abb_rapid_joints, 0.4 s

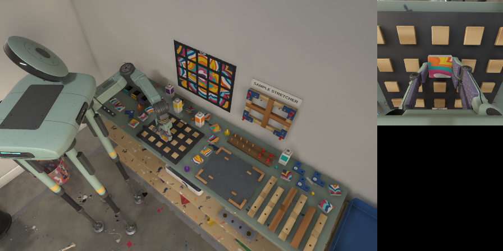R joints 42 107 89 104 74 87 70, 179 -489 34, 0 0 -100, 58 81 0, 49. Torso joints 607. Base. Camera -666 -728 1162, 63 7 -77, 7 -100 -4
MoveAbsJ [42.2,106.6,89.1,103.8,73.6,86.8,70.0], vmax, fine, tool0;
g_MoveTo 49.0;
Set_torso [607.0];
Set_base [0.0,0.0,0.0];

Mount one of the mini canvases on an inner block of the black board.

MoveAbsJ [42.2,106.5,89.2,103.9,73.7,86.7,69.9], vmax, fine, tool0;
g_MoveTo 64.0;
